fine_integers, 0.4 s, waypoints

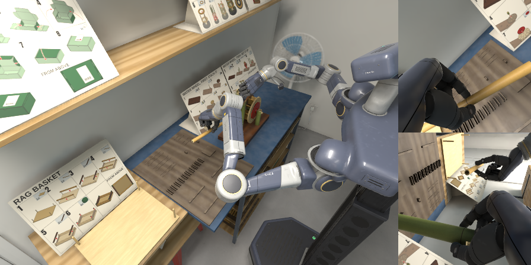R 566 -117 336, 74 16 -65, -21 98 0, 14, tips 16 25 124, 16 63 126, 6 44 67, -10 42 59, -22 41 54. L 552 154 303, 0 1 -100, -99 17 0, 2, tips 15 -34 124, 16 -59 125, 7 -45 64, -10 -42 57, -22 -41 52. Base. Camera 108 790 990, 46 -57 -67, -79 -61 -2
56650,-11671,33605,-2441,22745,1162,1353,1650,2502,12429,1553,6324,12599,624,4387,6657,-1015,4193,5908,-2178,4077,5352,55244,15389,30307,-20177,24006,115,245,1520,-3449,12413,1627,-5920,12500,662,-4468,6437,-1045,-4157,5724,-2187,-4149,5186,0,0,0

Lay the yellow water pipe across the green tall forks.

56638,-11134,33684,-2464,22751,1101,0,1550,3003,12329,1581,5784,12466,615,4407,6611,-1038,4180,5820,-2088,4065,5292,55220,15906,30248,-20195,24042,55,0,1603,-4059,12272,1702,-5392,12372,659,-4474,6435,-1064,-4177,5714,-2119,-4063,5237,48,226,3
